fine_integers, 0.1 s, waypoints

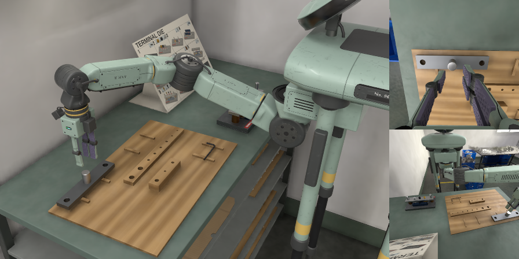R 700 400 974, -1 0 -100, 9 -100 0, 35. Base. Camera -77 1091 1707, 43 -72 -54, -86 -51 1
70008,40030,97423,31365,1464,-111,3529,0,0,0

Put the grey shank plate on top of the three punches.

70507,40559,94823,31418,1410,18,3530,-50,-1,0
